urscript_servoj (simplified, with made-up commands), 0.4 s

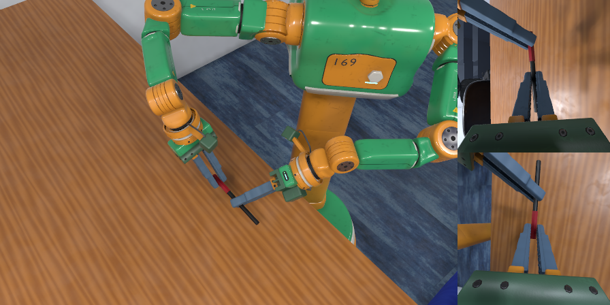R joints -34 97 29 105 -64 73 -28, 321 -267 99, 7 41 -91, 67 -69 -26, 10. L joints 62 -1 -79 81 -117 43 -66, 363 -217 87, 15 -79 -60, -54 45 -72, 7. Torso joints 704. Camera 887 -200 894, -63 -5 -78, -10 99 2
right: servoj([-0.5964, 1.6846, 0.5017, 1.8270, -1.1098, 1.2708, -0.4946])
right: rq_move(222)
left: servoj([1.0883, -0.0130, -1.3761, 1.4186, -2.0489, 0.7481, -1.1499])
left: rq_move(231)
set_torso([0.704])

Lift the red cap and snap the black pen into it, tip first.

right: servoj([-0.5959, 1.6850, 0.5017, 1.8277, -1.1115, 1.2717, -0.4927])
right: rq_move(254)
left: servoj([1.0877, -0.0074, -1.3748, 1.4176, -2.0400, 0.7466, -1.1598])
left: rq_move(158)
